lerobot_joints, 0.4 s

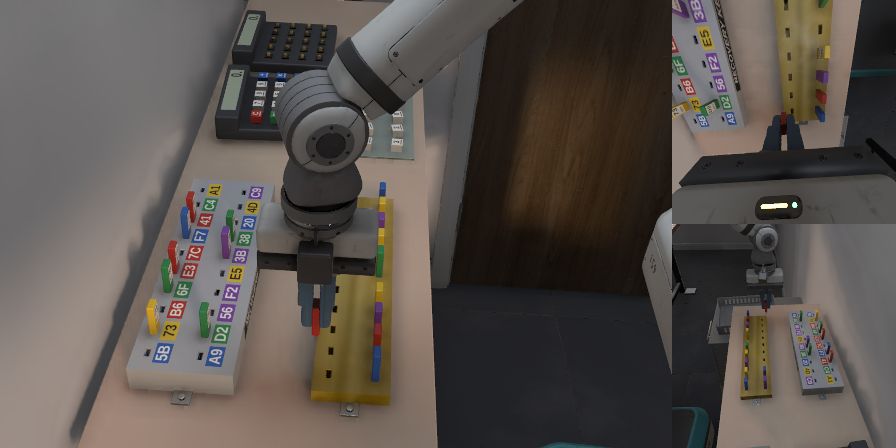R joints -20 32 100 0 48 -73, 571 188 61, 0 1 -100, -100 -6 0, 7. Torso joints 452. Camera 498 773 636, 8 -78 -62, -99 -12 3
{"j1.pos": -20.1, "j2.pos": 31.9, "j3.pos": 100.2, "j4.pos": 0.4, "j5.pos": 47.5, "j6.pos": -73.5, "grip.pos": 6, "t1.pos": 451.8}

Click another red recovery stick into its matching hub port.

{"j1.pos": -12.4, "j2.pos": 37.5, "j3.pos": 87.0, "j4.pos": 0.3, "j5.pos": 55.2, "j6.pos": -81.1, "grip.pos": 0, "t1.pos": 451.7}
